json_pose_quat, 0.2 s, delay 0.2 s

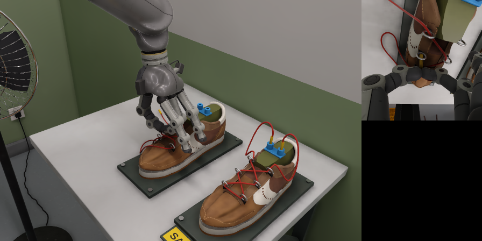R 600 -143 98, -5 -15 -99, -14 -98 16, 0, tips 0 -12 158, 30 95 176, 0 7 161, -30 94 176. Camera 36 -491 551, 74 40 -54, 48 -87 3
{"arm": {"position": [0.600, -0.143, 0.098], "rotation": [0.079, 0.994, -0.073, -0.017], "gripper": 0.000, "thumb": [0.000, -0.012, 0.158], "index": [0.030, 0.095, 0.176], "middle": [0.000, 0.007, 0.161], "ring": [-0.030, 0.094, 0.176]}}

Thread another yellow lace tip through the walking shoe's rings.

{"arm": {"position": [0.611, -0.141, 0.095], "rotation": [0.120, 0.979, -0.157, 0.049], "gripper": 0.001, "thumb": [0.000, -0.005, 0.155], "index": [0.030, 0.096, 0.176], "middle": [0.000, -0.004, 0.154], "ring": [-0.030, 0.095, 0.176]}}
